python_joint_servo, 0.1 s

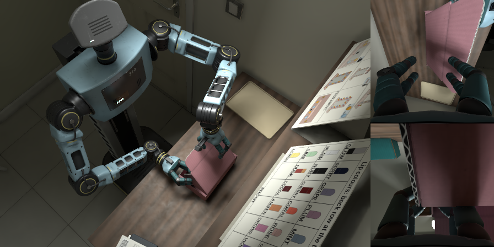R joints 26 28 -86 100 -70 -78 17, 477 -53 950, 100 4 9, -5 100 1, 0, tips 19 -9 129, 19 4 129, -19 5 130, -19 -8 130. L joints 80 26 -70 100 72 -103 71, 493 67 1091, 20 1 -98, -98 -4 -20, 59, tips 19 38 131, 19 -38 131, -19 -37 131, -19 38 131. Torso joints 772. Base. Camera 713 -340 2151, -31 34 -89, 76 65 -1
right.servo_j([0.456, 0.493, -1.505, 1.742, -1.219, -1.353, 0.292])
right.gripper.move(0.000)
right.move_thumb(0.019, -0.009, 0.129)
right.move_index(0.019, 0.004, 0.129)
right.move_middle(-0.019, 0.005, 0.130)
right.move_ring(-0.019, -0.008, 0.130)
left.servo_j([1.393, 0.452, -1.224, 1.739, 1.253, -1.802, 1.235])
left.gripper.move(0.059)
left.move_thumb(0.019, 0.038, 0.131)
left.move_index(0.019, -0.038, 0.131)
left.move_middle(-0.019, -0.037, 0.131)
left.move_ring(-0.019, 0.038, 0.131)
torso.move(0.772)
base.move(0.000, 0.000, 0.000)

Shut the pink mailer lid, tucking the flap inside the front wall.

right.servo_j([0.456, 0.494, -1.505, 1.742, -1.214, -1.353, 0.285])
right.move_thumb(0.019, 0.009, 0.120)
right.move_index(0.019, -0.026, 0.105)
right.move_middle(-0.019, -0.021, 0.113)
right.move_ring(-0.019, 0.027, 0.104)
left.servo_j([1.388, 0.438, -1.257, 1.713, 1.328, -1.787, 1.252])
left.move_middle(-0.019, -0.038, 0.131)
